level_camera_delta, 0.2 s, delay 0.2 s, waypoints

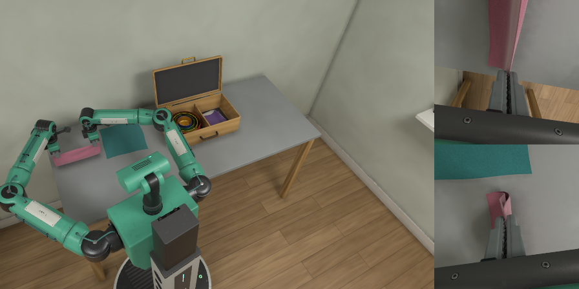R -523 1396 1176, 0 100 0, 49 0 -87, 3. L -691 1396 1082, 0 100 0, 50 0 -87, 2. Base. Camera 2293, 8 75 66, 99 -11 0

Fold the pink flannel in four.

R514527476499500500501 L513526477500500500501 B500500500
